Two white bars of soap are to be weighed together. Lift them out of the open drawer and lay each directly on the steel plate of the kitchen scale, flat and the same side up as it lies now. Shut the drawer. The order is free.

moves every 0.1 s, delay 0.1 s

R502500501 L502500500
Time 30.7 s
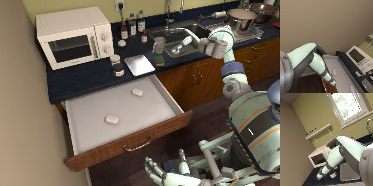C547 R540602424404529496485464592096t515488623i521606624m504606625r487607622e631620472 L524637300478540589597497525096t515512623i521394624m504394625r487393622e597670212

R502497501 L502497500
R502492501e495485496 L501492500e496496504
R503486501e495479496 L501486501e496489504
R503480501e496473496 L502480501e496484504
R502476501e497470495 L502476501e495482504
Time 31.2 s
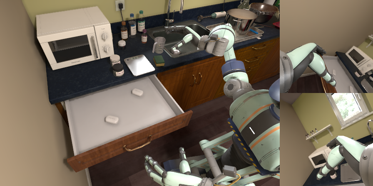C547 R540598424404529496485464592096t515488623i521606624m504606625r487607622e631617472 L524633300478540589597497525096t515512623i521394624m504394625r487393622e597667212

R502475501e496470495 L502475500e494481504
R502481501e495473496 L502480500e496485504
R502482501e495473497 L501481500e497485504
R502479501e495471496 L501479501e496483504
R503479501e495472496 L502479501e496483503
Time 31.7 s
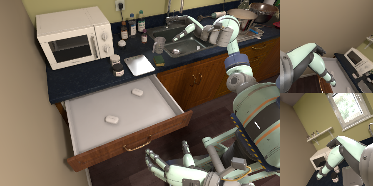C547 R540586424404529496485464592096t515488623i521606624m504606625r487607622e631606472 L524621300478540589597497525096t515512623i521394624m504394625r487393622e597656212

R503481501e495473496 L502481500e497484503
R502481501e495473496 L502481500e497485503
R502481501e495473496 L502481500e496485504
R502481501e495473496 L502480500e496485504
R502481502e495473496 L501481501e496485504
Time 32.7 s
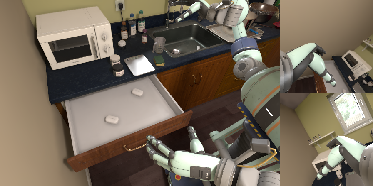C547 R540565424404529496485464592096t515488623i521606624m504606625r487607622e632585472 L524600300478540589597497525096t515512623i521394624m504394625r487393622e597635212

hold
hold
hold
hold
L502497500
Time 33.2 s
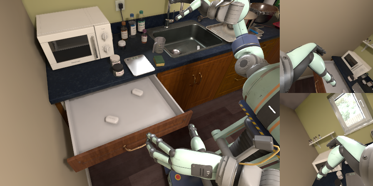C547 R540563424404529496485464592096t515488623i521606624m504606625r487607622e631582472 L524599300478540589597497525096t515512623i521394624m504394625r487393622e598632212

R503499503t500502501i500499501m500498500r500498500
R499502509499498499500t500505501i500495501m500495500r500495500
R495507516499496497500t500508501i500493501m500492500r500492500
R493512520499495497500t500507501i500493501m500490500r500490500
R493514521498496497500t500506500i500495500m500495500r500495500
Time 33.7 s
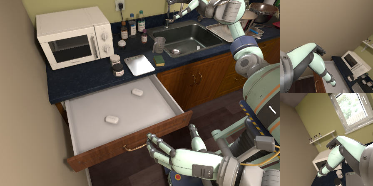C547 R538565428405531492480465592090t515494624i521599625m504600625r488600622e629589475 L524599299478540589597497525096t515512623i521394624m504394625r487393622e598632212

R492514519498496497500t500505500i500495500m500495500r500495500
R491515516499495497500i500499500m500499500r500498500e457557497
R489520515499495497500t500514501i500493501m500494500e459562490
R487525516499496497500t500502500i500499500m500499500e473553487
R487525516499497497500t500498500e483545487
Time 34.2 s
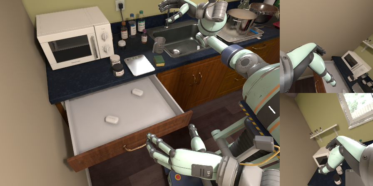C547 R532575436409536482470469590072t515505625i521592626m504593625r488594622e607623475 L523599299478540589597497525096t515512623i521394624m504394625r487393622e598632212

R485533515498498497500e489547485
R482541514498499498500e498548484
R480549511498500498500e505548483
R481552507498501497500e509542483
R484552503498503498500e510536483
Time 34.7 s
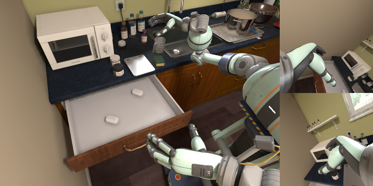C547 R521597443411540479467474591078t515501625i521593626m504593625r488594622e604651466 L524599300478540589597497525096t515512623i521394624m504394625r487393622e598632212

R486553500499505498500e511532484
R487553497499507498500e508527484
R488554495498509498500e505524483
R489555494498510497500e502522482
R491555494498511497500e498521480
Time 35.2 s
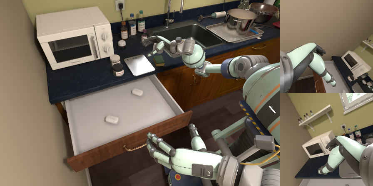C547 R513626443411544489477478595078t515501625i521593626m504593625r488594622e612670457 L524599300478540589597497525096t515512623i521394624m504394625r487393622e598631212

R492553494498512496500e494521477
R494554494498513495500e491521474
R495553494498514494500e488519472
R497555495497515493500e486519470
R498553496496515492500e485517469
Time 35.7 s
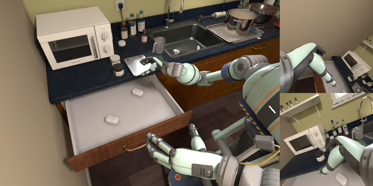C547 R508656440415552508499483598078t515500625i521593626m504593625r488594622e613681446 L524599300478540589597497525096t515512623i521394624m504394625r487393622e598631212

R499552497496515491500e483515469
R501549499495515490500e482512470
R503548501495515489500e482510472
R504544503495514488500e482507475
R505542505494513487500e482505477
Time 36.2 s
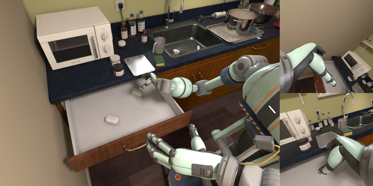C547 R509687440432569526526489596078t515500625i521593626m504593625r488594622e608690430 L524599300478540589597497525096t515512623i521394624m504394625r487393622e598631212

R506538507493512487500e482503479
R507536508493512487500e481501482
R508533510493512487500
R509531511492511487500
R508525511494508490500
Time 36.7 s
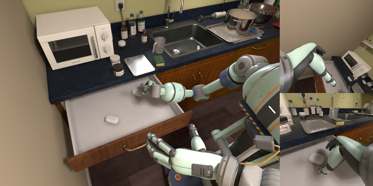C547 R512705444455585528543493590078t515500625i521593626m504593625r488594622e604691424 L524599300478540589597497525096t515512623i521394624m504394625r487393622e598632212

R508520509496504494500
R506511506498502497500
hold
L502499500
R501499501
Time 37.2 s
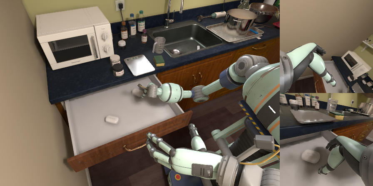C547 R515713447464590526548494588078t515500625i521593626m504593625r488594622e602692422 L524599300478540589597497525096t515512623i521394624m504394625r487393622e598631212

hold
R496500506
R489500513500499500500
R483503520
R480510526500499500500
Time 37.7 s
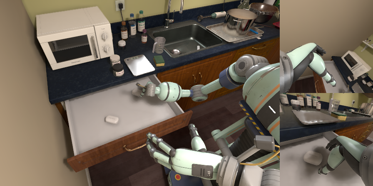C547 R511714451464590525547494588078t515500625i521593626m504593625r488594622e600691422 L524599300478540589597497525096t515512623i521394624m504394625r487393622e598632212

R481518524500498500500e477487502
R484526517e479489498
R490524510
R495516504
R498508501
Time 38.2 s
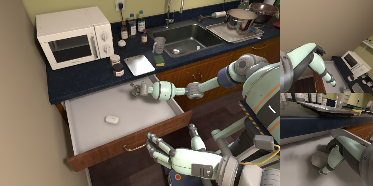C547 R502725461464590525545494589078t515500625i521593626m504593625r488594622e593686424 L524599300478540589597497525096t515512623i521394624m504394625r487393622e598631211

hold
hold
hold
hold
hold
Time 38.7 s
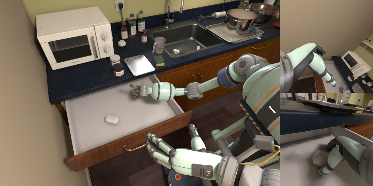C547 R501726461463590525545494589078t515500625i521593626m504593625r488594622e593686423 L524599300478540589597497525096t515512623i521394624m504394625r487393622e598631211

R503498500
hold
hold
R502500500m500499500
R501501499t500503500i500496500m500496500r500496500
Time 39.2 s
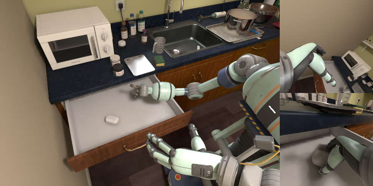C547 R502726461463590525545494589078t515500625i521593626m504593625r488594622e593687423 L524599300478540589597497525096t515512623i521394624m504394625r487393622e598631211

R501501499t500506500i500493500m500492500r500492500
Rt500509500i500490500m500490500r500490500
Rt500510500i500489500m500489500r500489500
Rt500510500i500489500m500489500r500489500
Rt500510500i500489500m500489500r500489500
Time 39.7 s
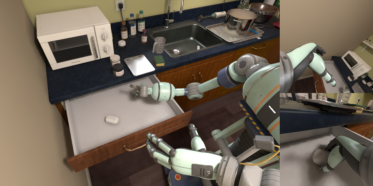C547 R501726460463590525545494589056t515510625i521581626m504581625r488583622e593687423 L524599300478540589597497525096t515512623i521394624m504394625r487393622e598631211

Rt500498500i500499500m500499500r500495500
Rt500506499i500498499m500500499
Rt500514498i500496499m500500499
Rt501519498i500492499m500496499
Rt501516498
Rt501518498i500488499m500492499
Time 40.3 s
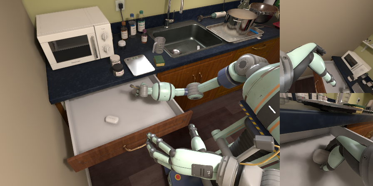C547 R501726460464590525545494589050t515513624i521578625m504578625r488577622e593687423 L524599300478540589597497525096t515512623i521394624m504394625r487393622e598631212

Rm500492499r500498500
hold
Rt500518497
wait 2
R503493496
R505484492
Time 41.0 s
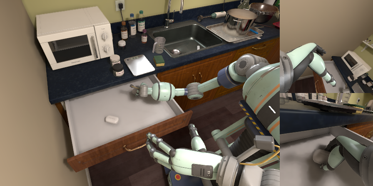C547 R502726460464590525545494589048t515514624i521576626m504577625r488576622e593687423 L524599300478540589597497525096t515512623i521394624m504394625r487393622e598631211

R508474488500497501500
R510469485500493500500
R512470486500488500500
R512473488500484500500e512499515
R511477490499482500500
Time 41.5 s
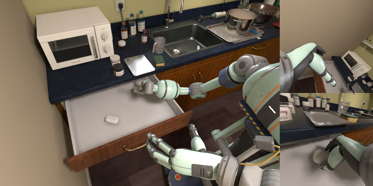C547 R506712453460590520533494594048t515514624i521576626m504577625r488576622e599688425 L524599299478540589597497525096t515512623i521394624m504394625r487393622e598631212

R511478492499481500500
R511480493500481500500
R512479493500482500500
R512479493500482500500
R511478494499481500500
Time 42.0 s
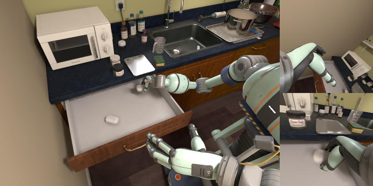C547 R511701448456590505499494600048t515514624i521576626m504577625r488576622e611687436 L524599300478540589597497525096t515512623i521394624m504394625r487393622e598631211

R511478495499481500500e509489519
R511478496500482500500e508488519
R511478497500482500500e507488518
R511477498499482500500e507487518
R510477501499482500500
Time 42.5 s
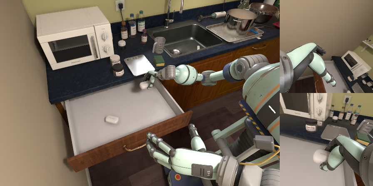C547 R516688444458590488461494592048t515514624i521576626m504577625r488576622e623680450 L524599300478540589597497525096t515512623i521394624m504394625r487393622e598631211

R510477503500482500500
R510478505500481500500
R509478509499482500500
R508476517499482501500
R506476525500483501500
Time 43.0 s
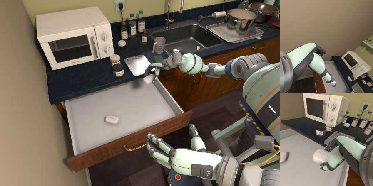C547 R521677447463590475435494576048t515514624i521576626m504577625r488576622e629674457 L524599300478540589597497525096t515512623i521394624m504394625r487393622e598631211

R503480537500489500500
R500484547500495500500
R497489553
R495493554
R494499549
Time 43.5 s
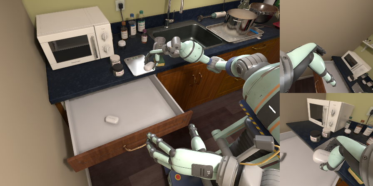C547 R520669469467590471425494565048t515514624i521576626m504577625r488576622e632666463 L524599300478540589597497525096t515512623i521394624m504394625r487393622e598631211

R493504542e484484510
R493507530
R495507519
R498504508
hold
